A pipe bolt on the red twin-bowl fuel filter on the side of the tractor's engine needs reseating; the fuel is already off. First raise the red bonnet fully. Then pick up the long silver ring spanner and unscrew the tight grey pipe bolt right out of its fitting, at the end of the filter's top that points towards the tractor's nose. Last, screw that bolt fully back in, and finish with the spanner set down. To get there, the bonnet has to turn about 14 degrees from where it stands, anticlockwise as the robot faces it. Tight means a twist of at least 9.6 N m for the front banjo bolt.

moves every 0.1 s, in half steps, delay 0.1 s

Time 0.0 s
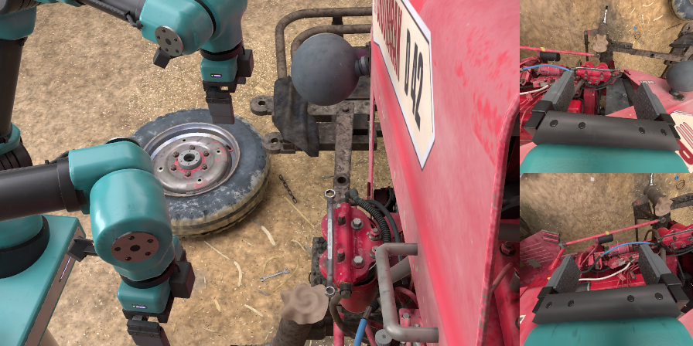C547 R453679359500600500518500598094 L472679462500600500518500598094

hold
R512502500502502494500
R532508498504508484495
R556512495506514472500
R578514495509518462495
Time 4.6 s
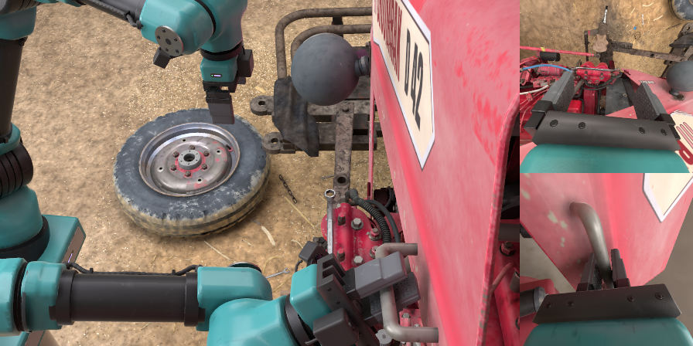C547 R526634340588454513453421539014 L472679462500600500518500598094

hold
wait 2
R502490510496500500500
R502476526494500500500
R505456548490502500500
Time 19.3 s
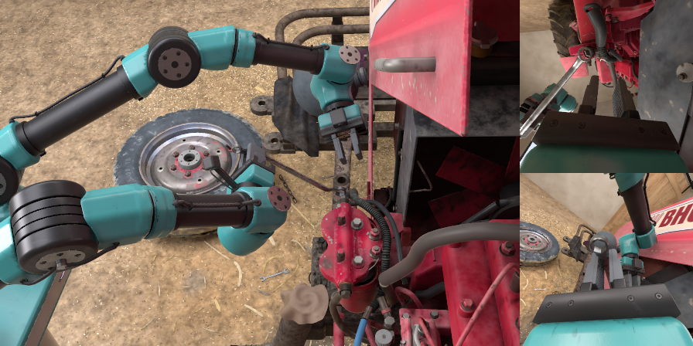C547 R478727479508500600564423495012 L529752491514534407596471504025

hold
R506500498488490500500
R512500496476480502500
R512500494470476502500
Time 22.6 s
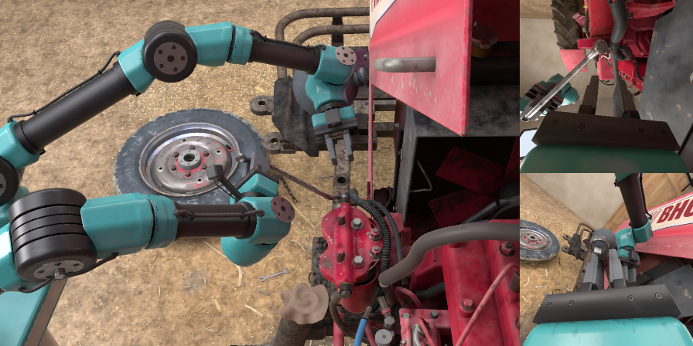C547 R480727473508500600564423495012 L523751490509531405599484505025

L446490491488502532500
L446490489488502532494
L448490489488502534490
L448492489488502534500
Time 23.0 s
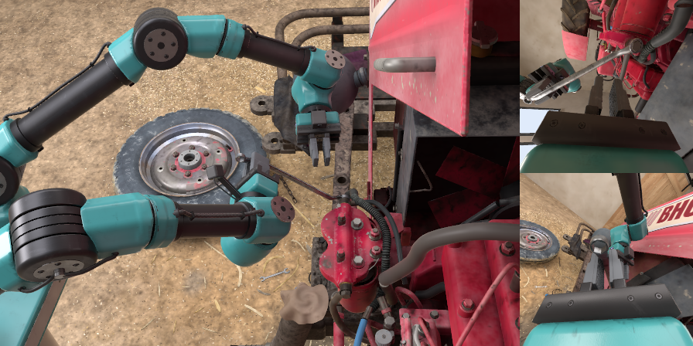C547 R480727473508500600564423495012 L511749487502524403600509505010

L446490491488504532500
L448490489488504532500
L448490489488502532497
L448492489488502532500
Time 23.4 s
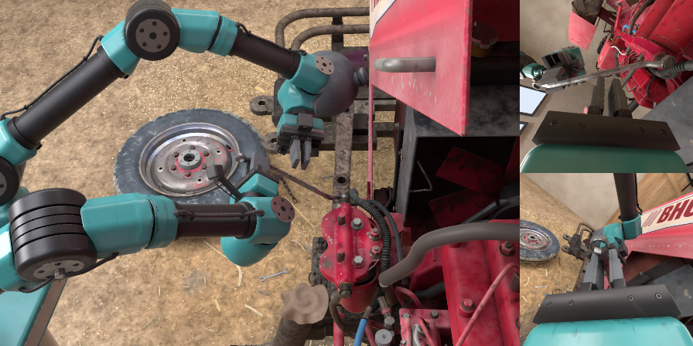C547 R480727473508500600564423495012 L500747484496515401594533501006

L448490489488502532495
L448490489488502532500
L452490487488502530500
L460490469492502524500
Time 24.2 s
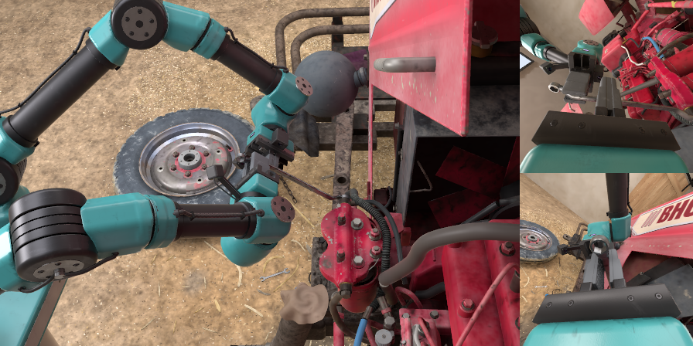C547 R480727473508500600564423495012 L483743472492500400577564494000

R514482498502500510500 L518474490502500510500
R514482498502500510500 L520472498502500514500
R512486500502500508500 L514478498500500514500
L512486498500500508500
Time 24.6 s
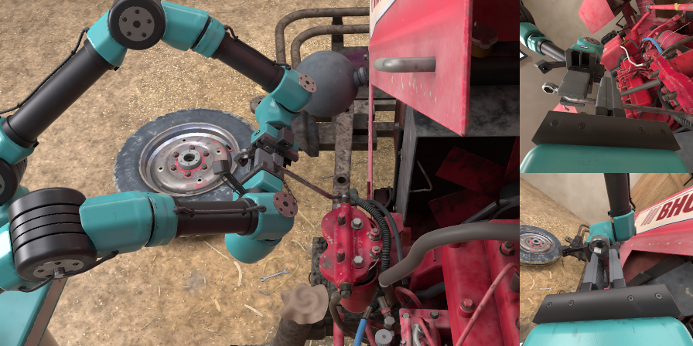C547 R482725473508501600569428495012 L486739470492500400571570494000

hold
R504494496 L510490496
hold
R504494496502500502500 L510490496
R510488494502500506500 L514484496500498504500
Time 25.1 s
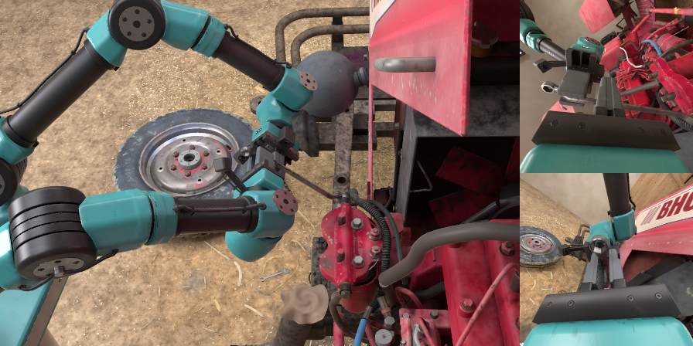C547 R482724473509501600569428495012 L486738470491501400569572494000

R518480494502500512500 L520478494500498510500
R526474492504500516500 L526472494500498512500
R532468492506502518500 L532468492500496514500
R540464491506502520500 L536464491498496514500
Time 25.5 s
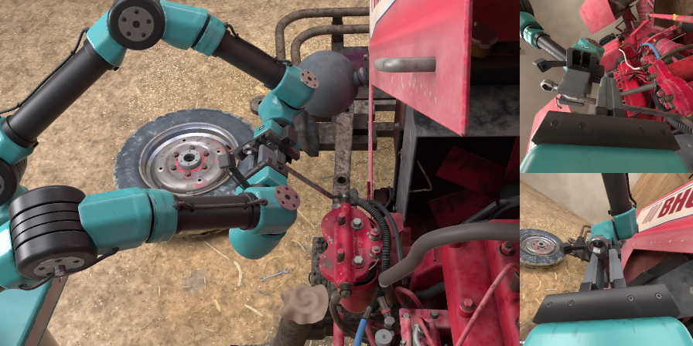C547 R484723473507502600573432496012 L487737470490501401563577494000

R544462491506502522500 L540462491498496516500
R546464491506504524500 L542464491500496518500
R546466491506504522500 L540466491500496518500
R544470489504504522500 L540468491500494518500
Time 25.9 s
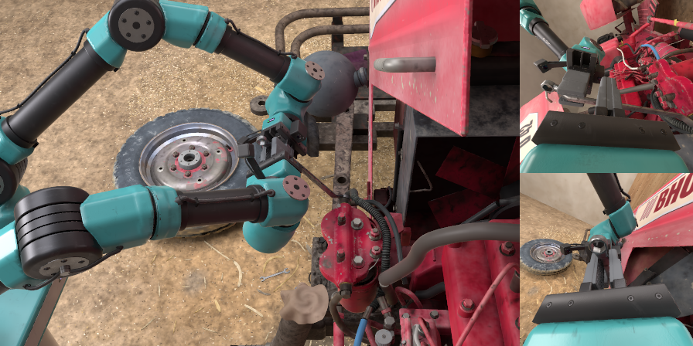C547 R490717473507501600582443495012 L492732470490501401553585495000

R544472489504504520500 L538472495500496516510
R542476491504504520500 L526482514500496510507
R540478489504504518500 L513494536498496504509
R542480487504504518500 L509518554498498502500
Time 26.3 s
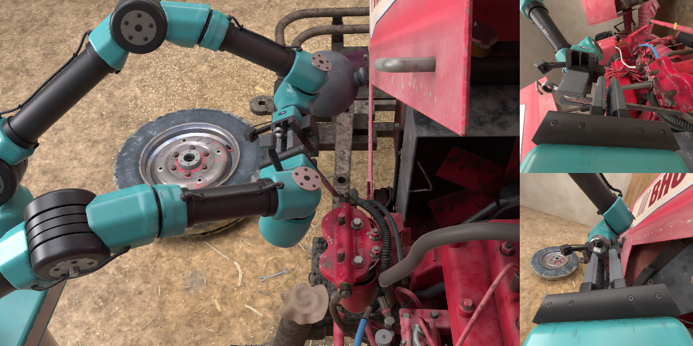C547 R497713472507501600589455495012 L497728471491501400544590497004

R544478487504504520500 L513544554500500504507
R544480489504504518500 L527566536500500508500
R544482489504504518500 L538582517500500510504
R542484489502504518500 L546592507500500512500
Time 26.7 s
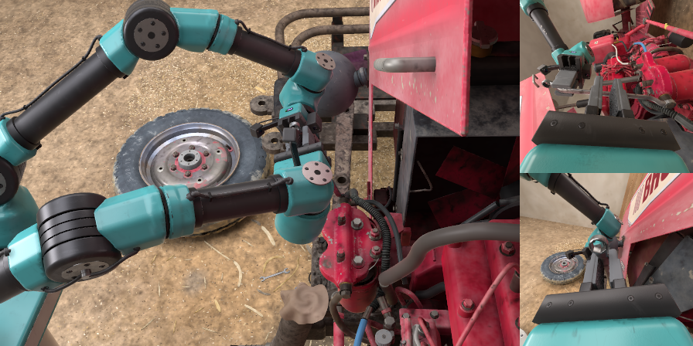C547 R504710472507501600594468494012 L501739481491500400540591496018

R536488491502504514500 L546590507502498510503
L544592505502498510500
R502498498 L544588505500500510500
R490500500500502492500 L536572505500500510500
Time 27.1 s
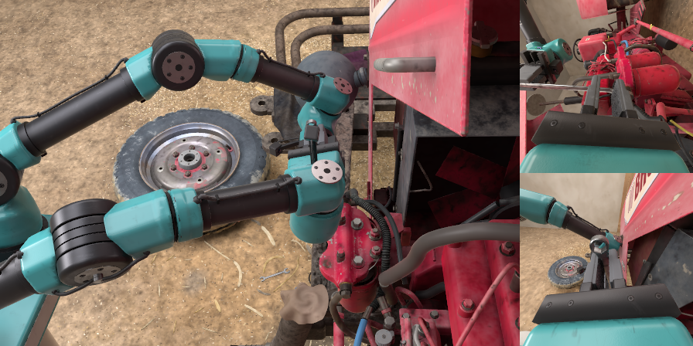C547 R510708470508500600597476492012 L511759482491500400533594497021

R484502500498500490500 L526550504
R486502500498500492500 L514526502500498504500
hold
hold
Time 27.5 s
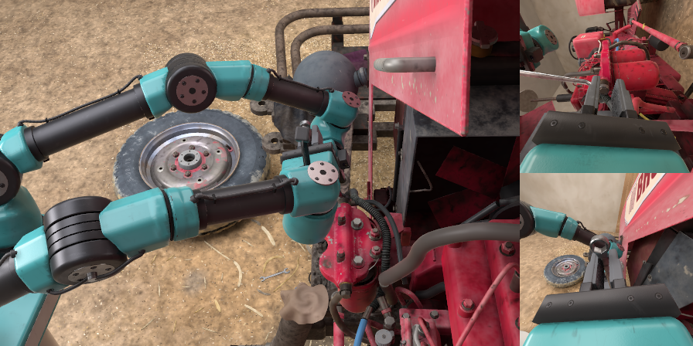C547 R507709471508500600596472492012 L515768483492500400529596497021

hold
L500500500
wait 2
R500500500
R500500502
R500498506
R500500508
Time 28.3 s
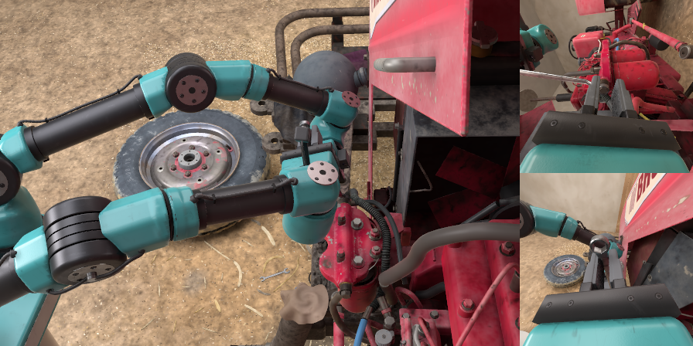C547 R507709471508500600596472492012 L515768483492500400529596497021

R502500508
R504500508
R502498508
R500498508
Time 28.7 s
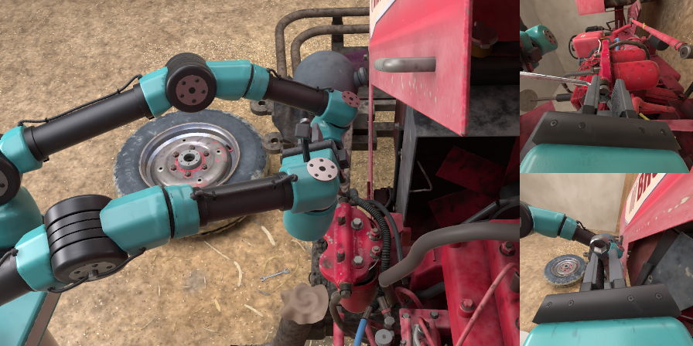C547 R508709472508500600596472492012 L515768483492500400529596497021

R498500510
R500500510
R500498512
R500496510
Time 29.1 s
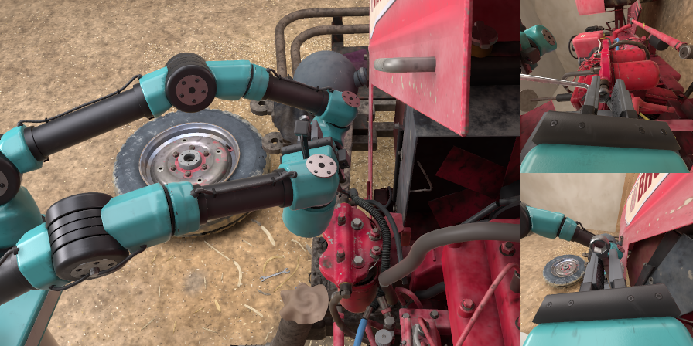C547 R507709474508500600595471492012 L515768483492500400529596497021

hold
hold
hold
R482492500500500494500
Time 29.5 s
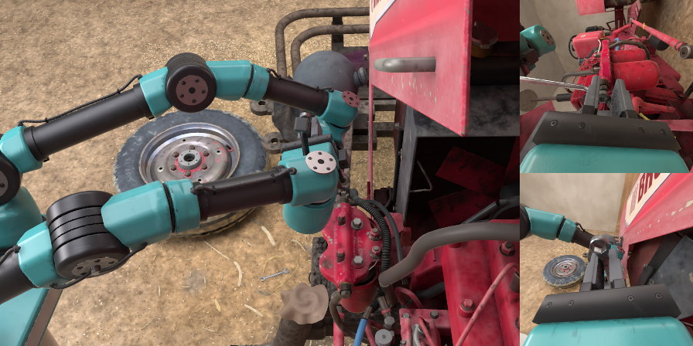C547 R507709476508500600595471492012 L515768483492500400529596497021

R462486503498500486500
R440478505498500478500
R426480507496500472500
R418490505496500470500
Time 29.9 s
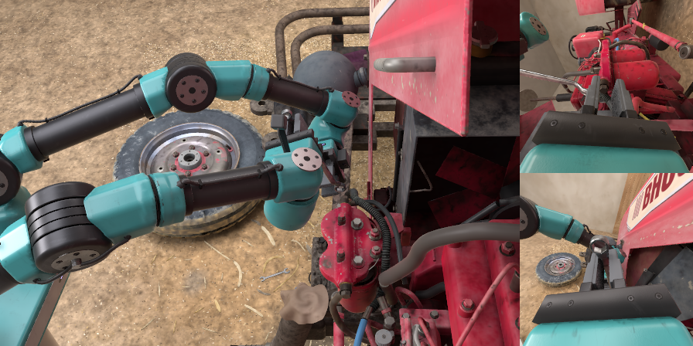C547 R498706476509500600591460492012 L515768483492500400529596497021

R418506505496498470500
R422520503496498470500
R426528503498498470500
R428534503498498470500
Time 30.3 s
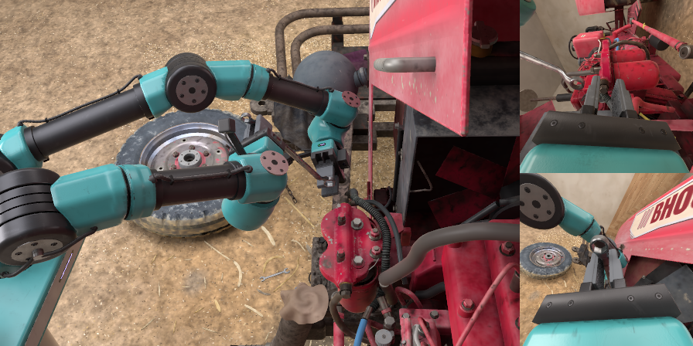C547 R481708477510501600580440493012 L515768483492500400529596497021

R434534503498498472500
R446530501498498476500
R462522501498498482500
R480510500
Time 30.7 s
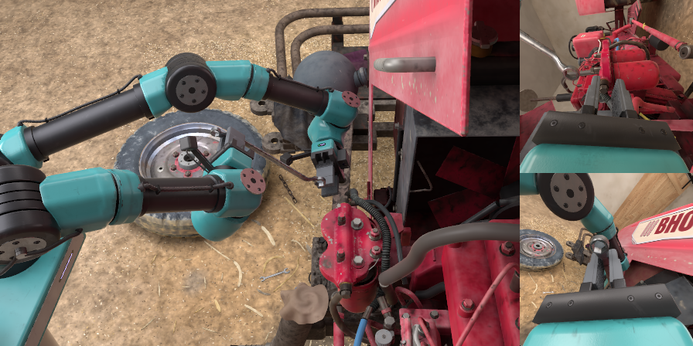C547 R468714478510501600567426494012 L515768483492500400529596497021

R494502500500500496500
R500500500
hold
L502500498500500500505
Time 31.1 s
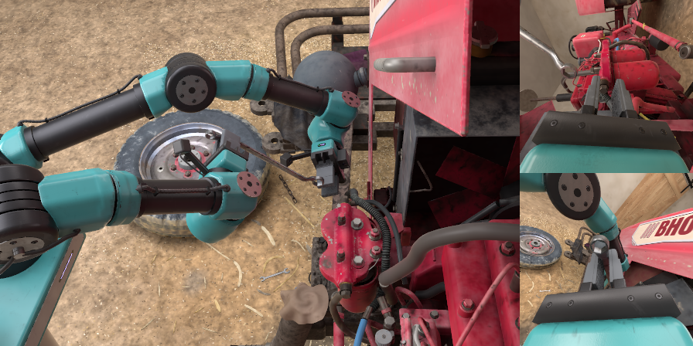C547 R466715478510501600565424495012 L515768483492500400529596497021

L508498486
R500500500 L516498474
L520496468
L520494468
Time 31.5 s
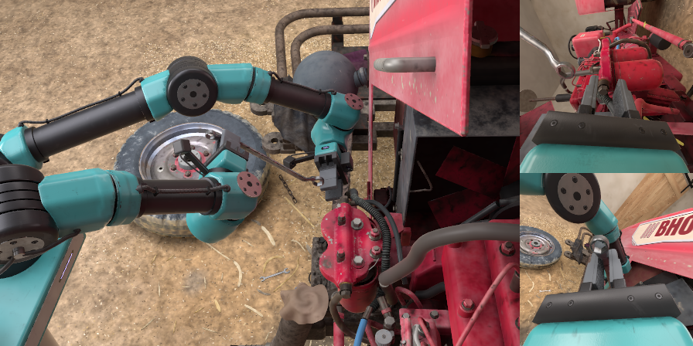C547 R466715478510501600565424495012 L518767479492500400529596497026

L514492472
L510496480500500500474
L504500490
L502500496
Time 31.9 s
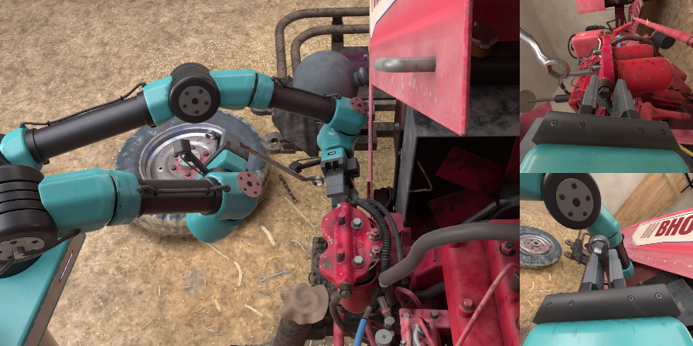C547 R466715478509501600565424495012 L520766474492500400529596497020

hold
L500500496502500506500
L500496496505500542500
L500492496507500580500
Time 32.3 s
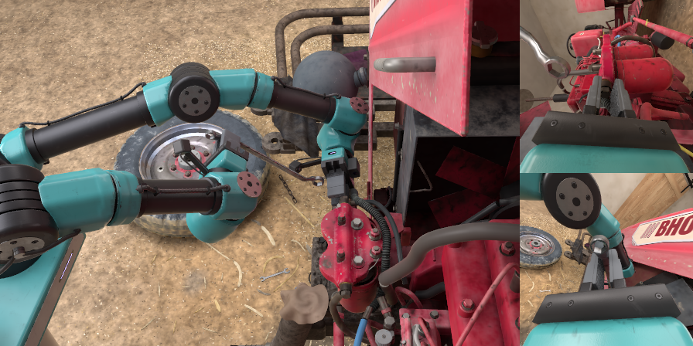C547 R466715478510501600565424495012 L520766474492500400523597498018

L502488496509500600500
L504488496510500604500
L506490496509500602500
L508490496509500602500
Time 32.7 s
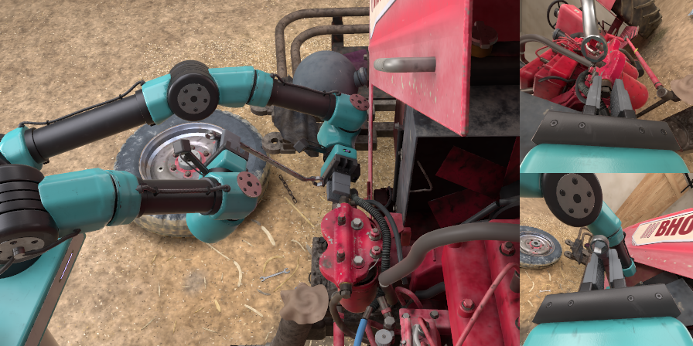C547 R466715478510501600565424495012 L521764474492500400453588504018

L508492494507500592500
L506496494505500556500
hold
L500500496500500504500
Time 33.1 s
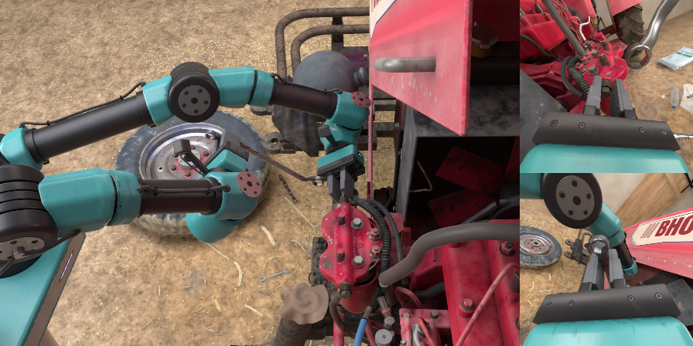C547 R466715478510501600565424495012 L522762474491500400415552507018

hold
hold
L496502496495500460510
L494506496493500418505
